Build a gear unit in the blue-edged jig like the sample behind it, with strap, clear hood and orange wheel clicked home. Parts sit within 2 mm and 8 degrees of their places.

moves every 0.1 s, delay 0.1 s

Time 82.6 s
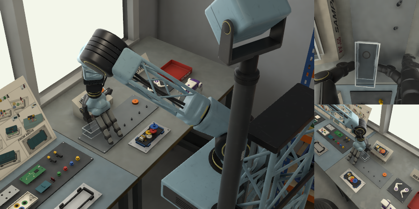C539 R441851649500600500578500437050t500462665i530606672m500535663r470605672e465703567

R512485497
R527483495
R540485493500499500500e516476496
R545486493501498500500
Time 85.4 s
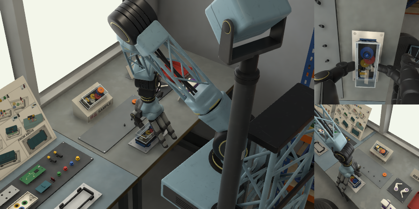C539 R498849640504600503582498443050t500462664i530605672m500535663r470603674e486681578

hold
hold
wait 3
R500500500
R500501500501500501500
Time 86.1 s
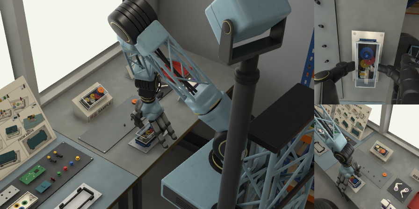C539 R498849640504600503582499443050t500462664i530605672m500535663r470603674e486681578

R500502500
R500502500
R500502500
hold
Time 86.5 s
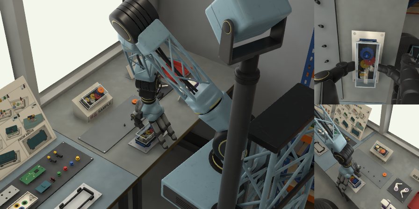C539 R498850640503600504582500443050t500462664i530605672m500535663r470603674e487681579

R500501500
hold
hold
hold
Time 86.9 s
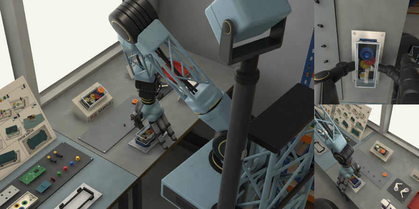C539 R498850640503600504582500443050t500462664i530605672m500535663r470603674e487681580

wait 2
R500501500
R500503500
R500505500
R500507500
R500509500
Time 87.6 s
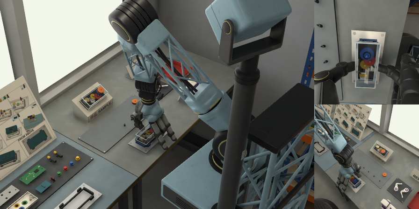C539 R498851640503600504582500443050t500462663i530605672m500535662r470603674e486681580

R500510500
R500511500t500508500i500503498m500485496
R500511500
R500511499
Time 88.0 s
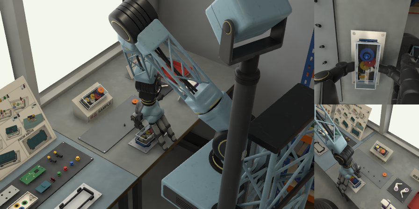C539 R498852640503600504582500443050t500461663i530605672m500534658r470603674e486682582

R499510500
hold
R499506500e495506501
R499503500
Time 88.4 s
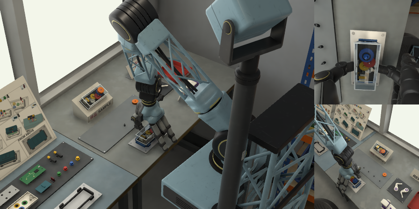C539 R498852640503600504582500443050t500461664i530606672m500534659r470603674e486682581

R499502500
R499500500
R499499500
R499498500
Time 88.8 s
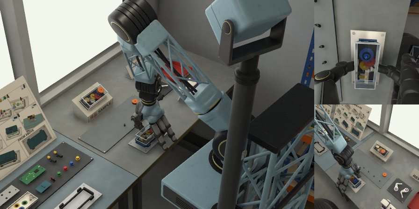C539 R498851640503600504582500443050t500461665i530606672m500534661r470603674e486682580

R499498500
hold
hold
Rt500509496
R500501500t500504498i500501499m500493498r500503499
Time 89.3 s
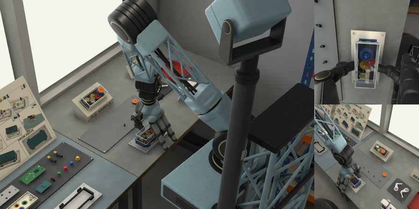C539 R498851640503600504582500443050t500461666i530606672m500535661r470603674e486682580

R500502500t500500501i500501500m500499500r500501500
Rt500499501m500500501
R499500500t500499502i500502499m500500502
Rt500499502m500500503
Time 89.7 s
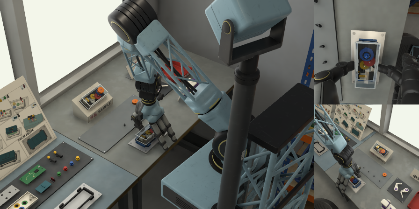C539 R498851640503600504582500443054t500459667i530606672m500537663r470602674e486682580

R500499500t500499503i500502499m500502505r500503498
R500495500t500496506i500503498m500505510r500505497
R500491500t500498504m500505509
R500488500t500499501i500507495m500503504r500509494
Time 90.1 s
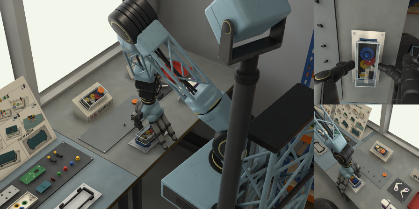C539 R497848640503600504582500443063t500456672i530608671m500542673r470606672e487680578

R501487500t500501498r500512492
R501491500t500501497i500513490r500508494
Rt500500498m500500499r500512490
Ri500509492
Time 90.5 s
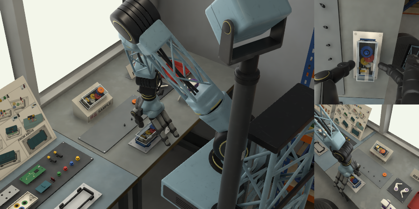C539 R498845640503600504582500443062t500456670i530618663m500542672r470615665e488678575

Rr500509492
R500499501t500501497i500505496m500499498
R499493503t500505492m500495493
R498487508500499500500t500508488m500492489r500502499
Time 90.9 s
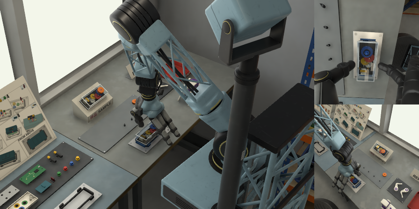C539 R497843641503600504582500443055t500459665i530623658m500538667r470624657e488678575

R494485522499497500500t500510491m500490491
R490487537499496501500m500490495
R487492546499495501500t500505498m500497499
R487495548499494501500m500497500
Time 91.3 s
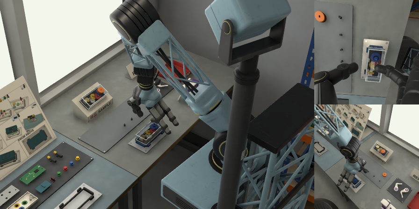C539 R492838657502600503586500449037t500469657i530625657m500529660r470625657e487680579

R487498549499493501500t500503501m500498500
R486499550500493501500t500492506i500499500m500497499
R486500549500493501500t500496504i500496503m500492498r500497503
R486502548500493501500t500503500i500501499m500499500r500499500
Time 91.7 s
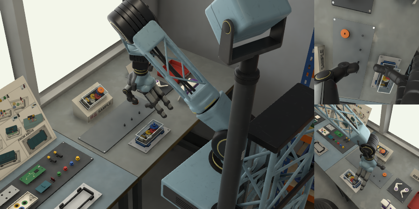C539 R485838678501600501591499459036t500465661i530622659m500524659r470624658e484689591

R487506548500494501500t500506497i500502499
R488510545500495501500r500502498e495527531
R490515535500496502500e496526527
R493518524500497502500e498521522
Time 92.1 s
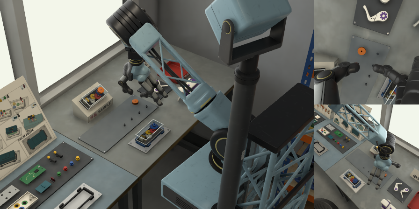C539 R480843695501600499594499465032t500471658i530625657m500526660r470625656e481700604

R497517513e499514514
R499513504e499507507
R499506500e500502502
Re501499500
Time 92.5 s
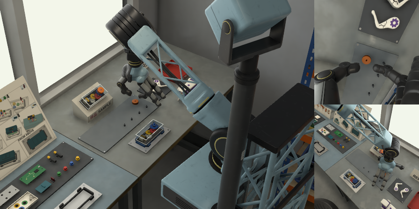C539 R479848697500600500594500466032t500471658i530625657m500526660r470625656e481705609

hold
hold
hold
R500507500
R500513500500499500500
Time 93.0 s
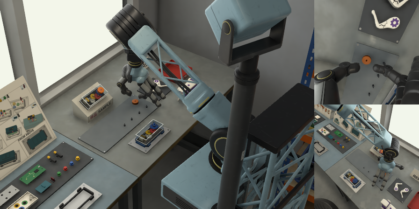C539 R479848697500600500594500466032t500471658i530625657m500526660r470625656e481705609

R501516500
R501514500
R500511500
R500508500
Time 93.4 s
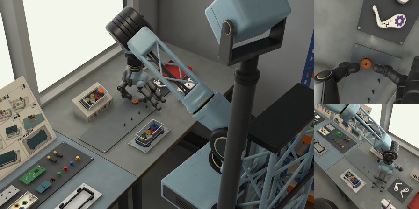C539 R480854697500600500594500467032t500471658i530625657m500526660r470625656e480708611

hold
hold
hold
Rt500503500m500497500
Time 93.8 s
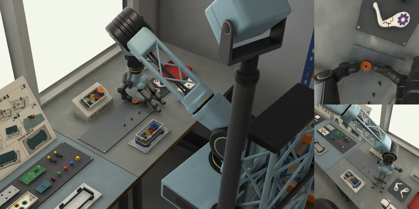C539 R480856697500600500594500467031t500471658i530625657m500526660r470625656e480709612

Rt500504500m500495500
Rt500504500
Rt500504500m500495500
Rt500499500m500499500
Rt500501499i500499501m500495498r500497502
Rt500501498i500497503r500494505
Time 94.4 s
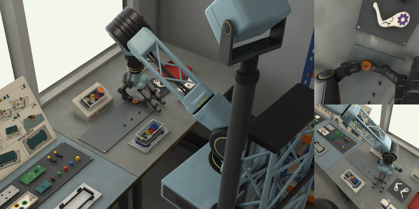C539 R480856697500600500594500467025t500474658i530625657m500522660r470624657e480709612

Rt500503498i500495504m500494497r500493506
Ri500495504m500495498
Rt500503499r500494504
Ri500495504r500495503
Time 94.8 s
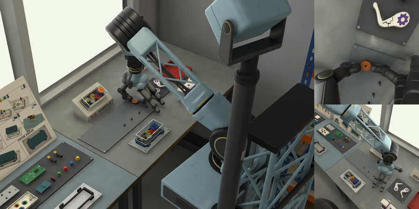C539 R480856697500600500594500467023t500474657i530619662m500520659r470617663e480709612

R500497499i500495504r500497503
R500490499500501499500r500499501
R503481492500503500500
R508474481500506500500t500505498i500498501m500495498
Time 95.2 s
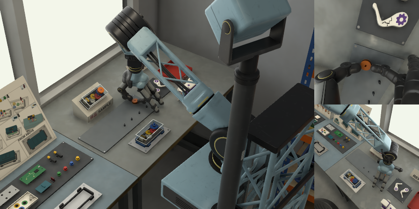C539 R480852696500600500594500465022t500474658i530614665m500520659r470613666e480706609

R513473470500509500500i500497502m500494498r500497502
R516477462500512500500t500506498i500496502m500493498r500496503
R517482458499514501500i500495503m500492497r500494504
R519484457499514500500t500507497i500494504m500491496r500494503
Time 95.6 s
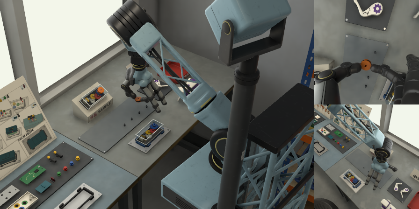C539 R486842683499600501588501452022t500475658i530611668m500520660r470611668e484692597

R519486456499514500500i500495503m500490496r500495503e505476468
R518488456500515500500t500508496i500495503m500489495r500495503
R518489456500514500500i500495503m500488495r500496503
R518490457499513500500t500509496i500495503r500495503
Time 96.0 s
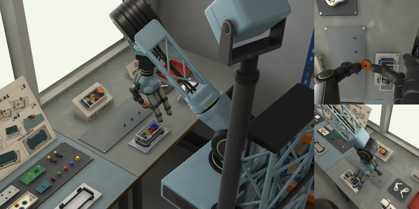C539 R495836664498600502575503434022t500475658i530605671m500520660r470604672e489681584

R516492461499510500500i500494503m500487494r500495502
R513495468499507499500
R510500477499505499500t500510495i500495502m500486493r500496502
R505505488
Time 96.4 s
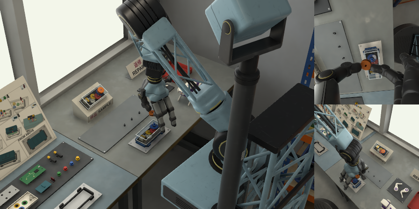C539 R502833649498600502565503424022t500475658i530599674m500520660r470599674e493674575

R502506496i500497502m500486494r500497502
hold
hold
hold
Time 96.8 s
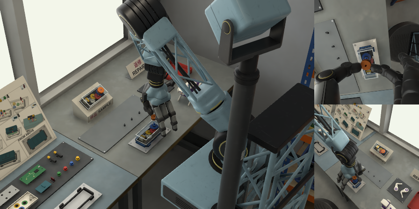C539 R503835647498600501564502423022t500475659i530595676m500520660r470596676e493674576

hold
hold
R500505500501499502500
R500510500503499504500
R501511500503498504500
